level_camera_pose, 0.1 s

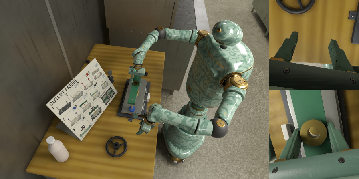R 35 934 866, -6 93 -37, -99 0 17, 48. L 60 932 505, -33 94 9, 28 1 96, 58. Base. Camera 2051, 2 76 65, 100 -3 0
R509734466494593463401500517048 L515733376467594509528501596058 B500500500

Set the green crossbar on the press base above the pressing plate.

R509735466494593463401500517038
